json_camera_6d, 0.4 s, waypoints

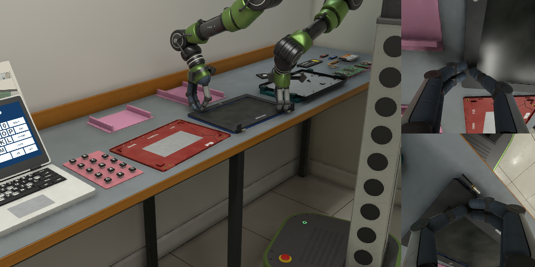R 280 -87 1717, 1 92 39, 7 39 -92, 3, tips 0 -10 129, 12 10 130, -12 10 130. L -4 -95 1697, 1 92 39, 70 27 -66, 4, tips 0 11 145, 12 -10 147, -12 -10 147. Base. Camera 605, -1 -92 -39
{"right": {"position": [0.280, -0.087, 1.717], "rotation": [0.997, -0.036, 0.063, 0.072, 0.393, -0.917], "gripper": 0.003, "thumb": [0.000, -0.010, 0.129], "index": [0.012, 0.010, 0.130], "middle": [-0.012, 0.010, 0.130]}, "left": {"position": [-0.004, -0.095, 1.697], "rotation": [0.717, -0.278, 0.639, 0.697, 0.274, -0.663], "gripper": 0.004, "thumb": [0.000, 0.011, 0.145], "index": [0.012, -0.010, 0.147], "middle": [-0.012, -0.010, 0.147]}, "base": [0.000, 0.000, 0.000]}

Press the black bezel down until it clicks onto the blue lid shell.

{"right": {"position": [0.280, -0.075, 1.722], "rotation": [0.997, -0.036, 0.063, 0.072, 0.391, -0.917], "gripper": 0.004, "thumb": [0.000, -0.012, 0.130], "index": [0.012, 0.010, 0.130], "middle": [-0.012, 0.010, 0.130]}, "left": {"position": [-0.003, -0.082, 1.702], "rotation": [0.718, -0.279, 0.638, 0.696, 0.275, -0.663], "gripper": 0.003, "thumb": [0.000, 0.011, 0.146], "index": [0.012, -0.010, 0.146], "middle": [-0.012, -0.010, 0.147]}, "base": [0.000, 0.001, 0.000]}
